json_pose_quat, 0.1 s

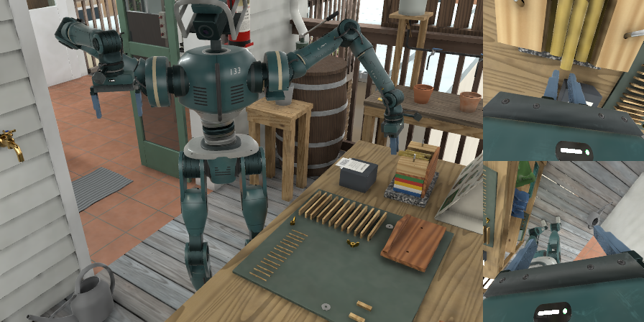R 351 -300 444, 0 0 -100, 0 -100 0, 110. L 119 672 141, 11 13 -99, 81 -59 1, 18. Base. Camera 1578 -11 920, -88 5 -47, 7 100 -3
{"right": {"position": [0.351, -0.300, 0.444], "rotation": [0.000, -1.000, 0.000, 0.000], "gripper": 0.110}, "left": {"position": [0.119, 0.672, 0.141], "rotation": [0.034, -0.888, -0.453, -0.077], "gripper": 0.018}, "base": [0.000, 0.000, 0.000]}

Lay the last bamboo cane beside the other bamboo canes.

{"left": {"position": [0.119, 0.673, 0.141], "gripper": 0.000}}
